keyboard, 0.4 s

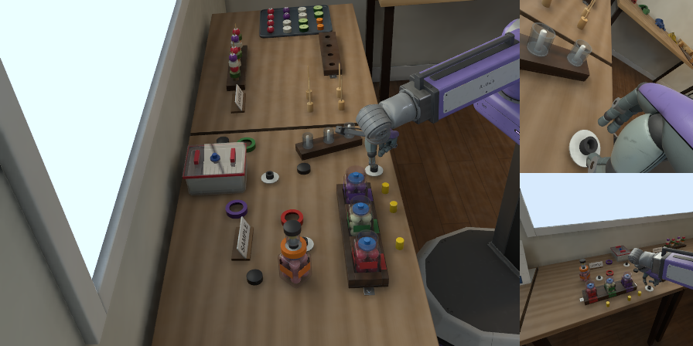R 229 1019 1263, 0 100 1, 37 -1 93, 36, tips 15 22 122, 23 73 123, 6 73 123, -8 31 78, -18 32 70. Base. Camera 1071, -5 64 77, 100 9 0

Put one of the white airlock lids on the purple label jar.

> f4
